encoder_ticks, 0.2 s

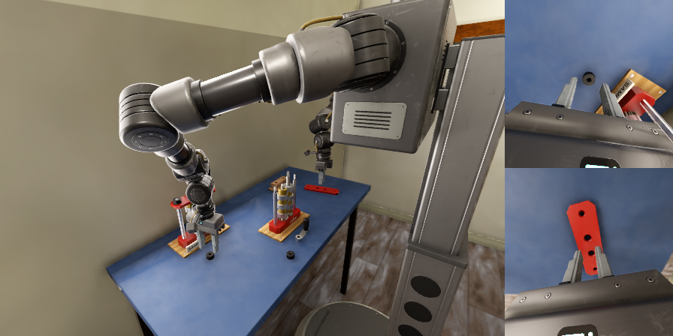R joints 72 44 -123 113 -52 -29 -40, 351 -307 54, 0 0 -100, 23 -97 0, 24. L joints 75 43 -123 96 -48 -15 65, 437 349 47, 0 0 -100, 97 26 0, 44. Torso joints 853. Base. Camera -82 706 553, 61 -70 -37, -76 -65 -5
2867,2548,653,3338,1461,1723,1595,24,2906,2539,649,3141,1503,1880,2793,44,853,0,0,2048

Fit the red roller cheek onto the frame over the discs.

2851,2548,652,3320,1481,1718,1572,24,2904,2539,648,3140,1504,1880,2792,44,854,0,0,2048
